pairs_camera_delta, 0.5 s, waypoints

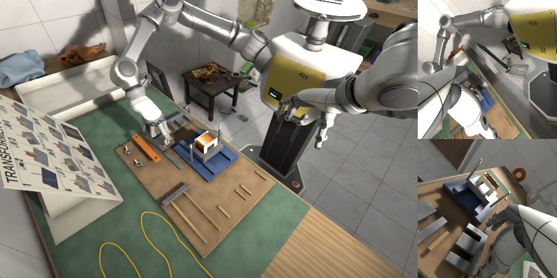R -195 -15 735, -12 74 66, 78 48 -40, 97, tips 9 -6 134, 26 108 136, 7 108 136, -11 44 71. L 236 -27 519, -3 67 74, 55 63 -55, 103, tips 9 9 133, 26 -111 135, 7 -111 135, -11 -44 71. Base. Camera 602, 3 -67 -74

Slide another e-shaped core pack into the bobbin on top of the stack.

R: position x=+11 y=+6 z=+26 rotation rx=-0.2 ry=+0.3 rz=-0.3 grip=+3 thumb thumb_x=+0 thumb_y=-2 thumb_z=+0 index index_x=+0 index_y=+1 index_z=+0 middle middle_x=+0 middle_y=+2 middle_z=+0 ring ring_x=+0 ring_y=+0 ring_z=+0 | L: position x=+0 y=+0 z=+0 grip=+1 thumb thumb_x=+0 thumb_y=+0 thumb_z=+0 index index_x=+0 index_y=+0 index_z=+0 middle middle_x=+0 middle_y=+0 middle_z=+0 ring ring_x=+0 ring_y=+1 ring_z=+0 | base forward=+0 left=+0 turn_left=+0.0
